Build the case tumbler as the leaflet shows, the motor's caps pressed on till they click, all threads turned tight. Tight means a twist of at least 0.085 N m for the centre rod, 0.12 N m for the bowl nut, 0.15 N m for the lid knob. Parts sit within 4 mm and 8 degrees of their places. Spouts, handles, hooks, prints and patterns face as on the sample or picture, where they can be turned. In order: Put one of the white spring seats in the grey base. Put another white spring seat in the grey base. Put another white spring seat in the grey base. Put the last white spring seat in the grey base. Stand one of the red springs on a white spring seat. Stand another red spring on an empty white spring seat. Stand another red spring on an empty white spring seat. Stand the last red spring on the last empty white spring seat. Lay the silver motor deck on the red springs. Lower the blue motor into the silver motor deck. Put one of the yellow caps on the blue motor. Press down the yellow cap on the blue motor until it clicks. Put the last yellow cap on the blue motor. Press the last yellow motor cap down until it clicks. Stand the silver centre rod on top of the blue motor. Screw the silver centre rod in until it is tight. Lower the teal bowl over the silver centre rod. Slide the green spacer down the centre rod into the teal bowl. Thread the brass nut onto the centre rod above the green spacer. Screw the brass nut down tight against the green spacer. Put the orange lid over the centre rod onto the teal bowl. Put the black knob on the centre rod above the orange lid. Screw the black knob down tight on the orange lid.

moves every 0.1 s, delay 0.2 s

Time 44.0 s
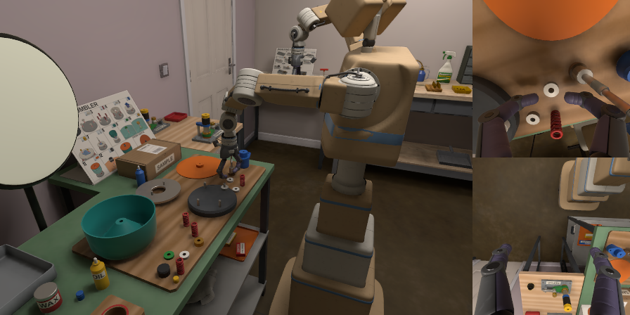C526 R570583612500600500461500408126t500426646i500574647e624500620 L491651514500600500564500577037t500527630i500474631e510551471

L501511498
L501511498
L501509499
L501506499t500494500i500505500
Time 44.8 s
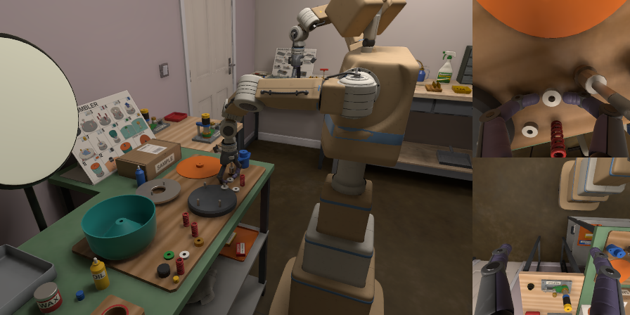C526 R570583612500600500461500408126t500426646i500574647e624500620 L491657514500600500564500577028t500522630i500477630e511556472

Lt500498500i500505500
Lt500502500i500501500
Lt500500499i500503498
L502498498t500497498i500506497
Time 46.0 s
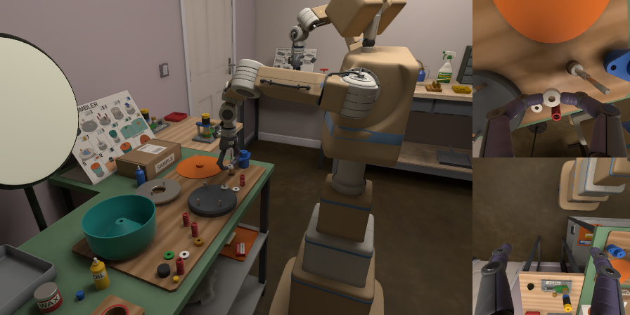C526 R570583612500600500461500408126t500426646i500574647e624500620 L490637513499600500563500577022t500520629i500482630e509539466

L483500480500482500500
L483504479500482500500
L482506479500482500500
L482507479500482500500
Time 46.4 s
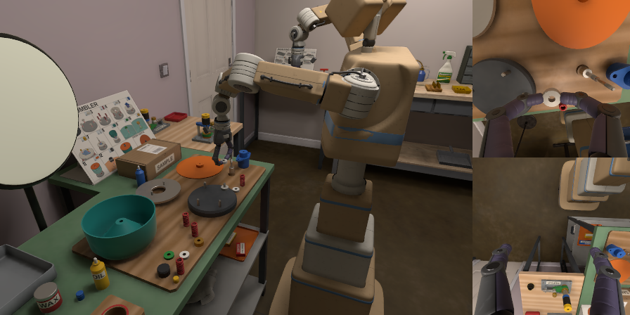C526 R569583612500600500461500408126t500426646i500574647e624500620 L484633506500600500544500590022t500520629i500482630e507540461

L483507480500483500500
L483508480500482500500
L483508480499482501500
L483506481500483501500
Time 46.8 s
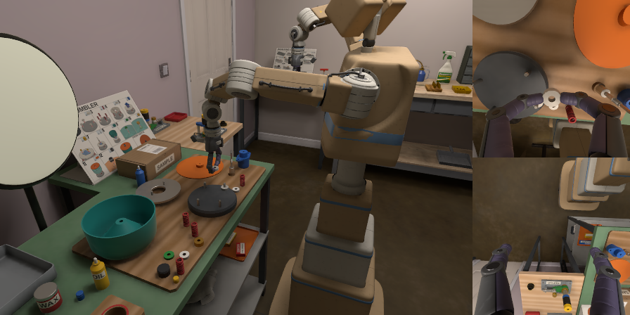C526 R570583612500600500461500408126t500426646i500574647e624500620 L475637497500600500518499598022t500520629i500482630e505544457

L488505485500487500500
L492503489500492500500
L497501494500496501500
hold
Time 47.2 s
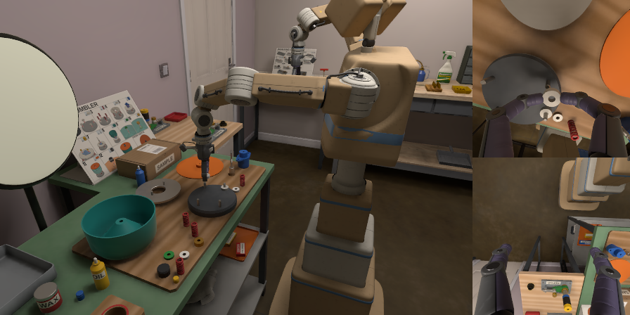C526 R569583612500600500461500408126t500426646i500574647e624500620 L469640491500600500496500600022t500520629i500482630e505547455

hold
hold
L501503499
L501508499
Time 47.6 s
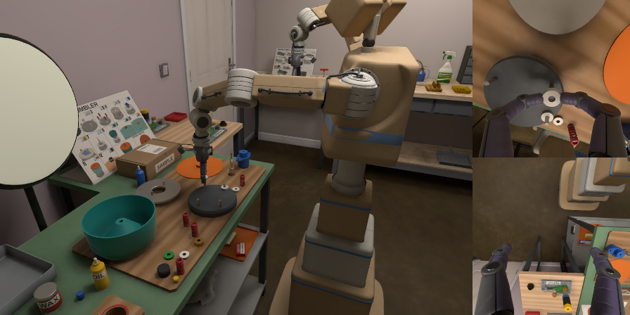C526 R570583612500600500461500408126t500426646i500574647e624500620 L468640490500600500493500600022t500520629i500482630e504547455

L502510499
L502509499
L501512498
L501514498
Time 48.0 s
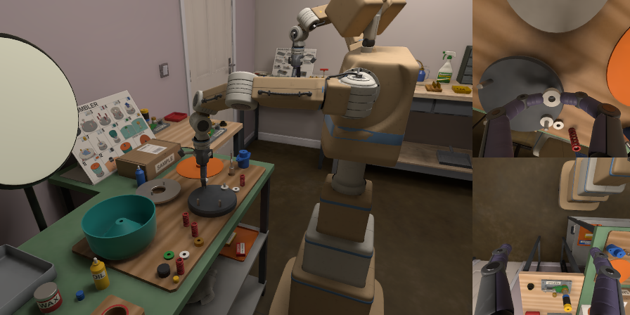C526 R569583612500600500461500408126t500426646i500574647e624500620 L468644490500600500493500600022t500520629i500482630e505550456

L501512499
L501507499i500508496
hold
L501500499
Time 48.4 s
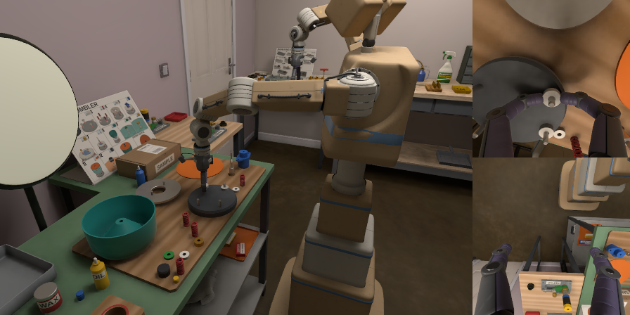C526 R570583612500600500461500408126t500426646i500574647e624500620 L468650490500600500493500600022t500520629i500482630e505554457

hold
hold
Lt500497499i500506497
Lt500499500i500502499
L502499498500501500500t500501500i500499500
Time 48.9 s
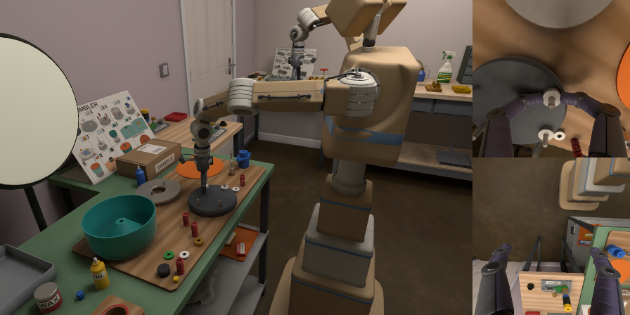C526 R570583612500600500461500408126t500426646i500574647e624500620 L468650490500600500493500600022t500520629i500482630e505554457

L502498498
L503492499500499500500t500503500i500497500
L507485500500497499500t500505501i500495500
L519480501500492499500t500506500i500493500
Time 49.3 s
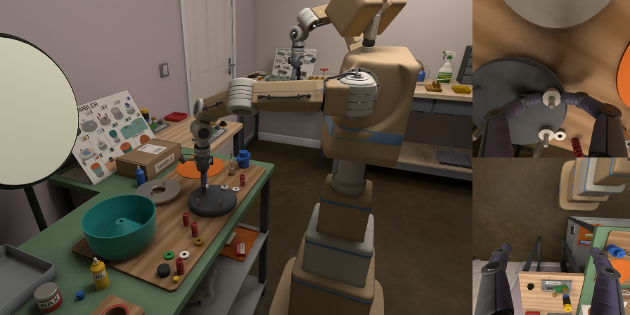C526 R569583612500600500461500408126t500426646i500574647e624500620 L468649490499600500493500600025t500522629i500480630e505554457

L531478503500487500500t500504500
L537483505500484500500t500501500i500497500
L539489506500483500500
L540498506500483499500
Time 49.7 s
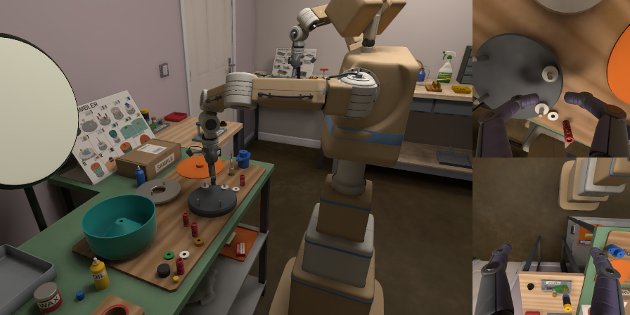C526 R570583612500600500461500408126t500426646i500574647e624500620 L479641492499600500477500597037t500527630i500474630e503548449

L538507506500483499500e500504501
L529516504500487499500
L521521503500491499500
L512519501500495499500
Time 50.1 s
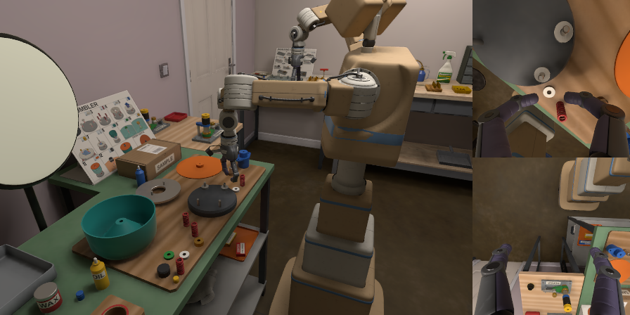C526 R570583612500600500461500408126t500426646i500574647e624500620 L494644495499600500455500589036t500527630i500474630e503550448

L505513499
L502506498
L501501499
L501499499
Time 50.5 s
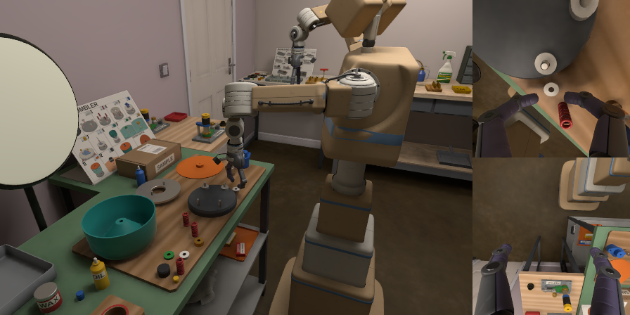C526 R569583612500600500461500408126t500426646i500574647e624500620 L497651495500600500451500587036t500527630i500474630e503554449

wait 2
L500503499
L500508499500499501500
L501511499
L501511499
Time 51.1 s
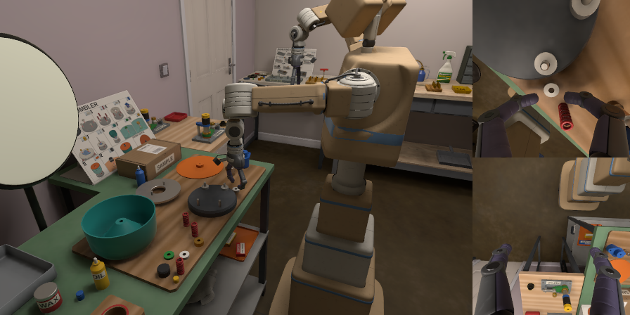C526 R570583612500600500461500408126t500426646i500574647e624500620 L497652495500600500451500587036t500527630i500474630e504556449

L501509499
L501505498t500494500i500505500
L501502499
Li500505500
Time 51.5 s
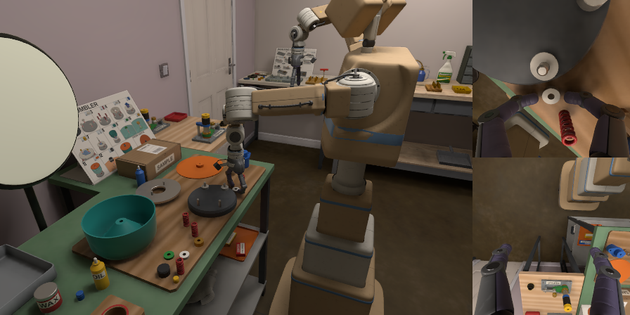C526 R570583612500600500461500408126t500426646i500574647e624500620 L497657495500600500450500587036t500527630i500474630e504558450

L501499499501501500500t500498500i500505500
Lt500499500i500505500
Lt500502499i500501499
L500499499t500500499i500504498
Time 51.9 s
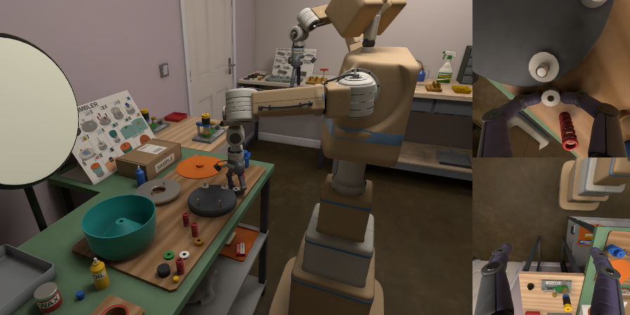C526 R570583612500600500461500408126t500426646i500574647e624500620 L497657495500600500451500587026t500521630i500479631e504559450

Lt500497498i500506497
L501497499t500496498i500506497
L501490498t500494498i500507498
L500481497
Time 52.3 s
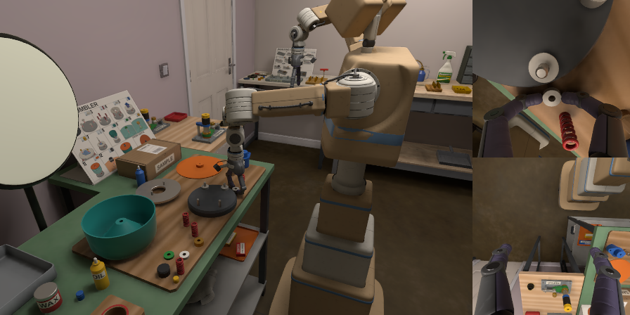C526 R569583612500600500461500408126t500426646i500574647e624500620 L497657495500600500451500587024t500522629i500481630e504559450

L498468492i500507498
L495459484i500508497
L490468469499498499500
L485482456499497499500
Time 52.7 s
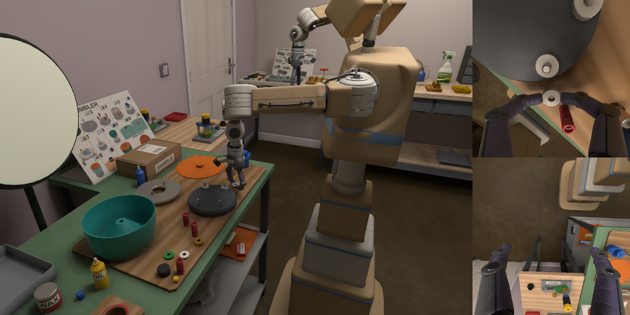C526 R570583612500600500461500408126t500426646i500574647e624500620 L496647493499600501451499587023t500521629i500481630e503551444

L482492449500497500500
L482497449500497500500
L484499456500497500500
L487499463
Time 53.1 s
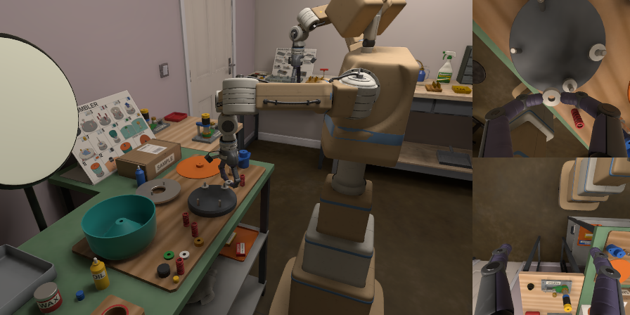C526 R569583612500600500461500408126t500426646i500574647e624500620 L489640475500600501447499585023t500521629i500481630e504547426

L492499474499498500500
L495499484
L498498493
hold
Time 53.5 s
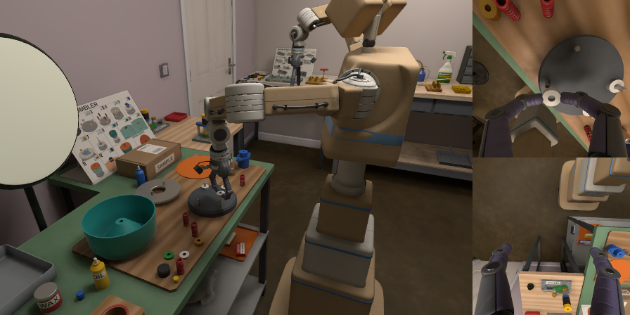C526 R569583612500600500461500408126t500426646i500574647e624500620 L484640461500600500444500583023t500521629i500481630e506547417

hold
hold
hold
hold
L502499500
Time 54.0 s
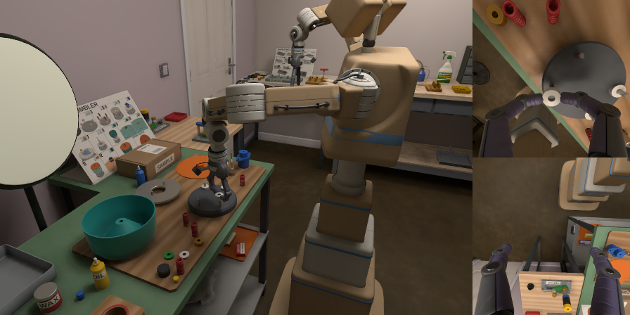C526 R569583612500600500461500408126t500426646i500574647e624500620 L484640460500600500444500583023t500521629i500481630e506547417

hold
L501499500
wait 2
L501504500
L501508500e498502505
L501510499
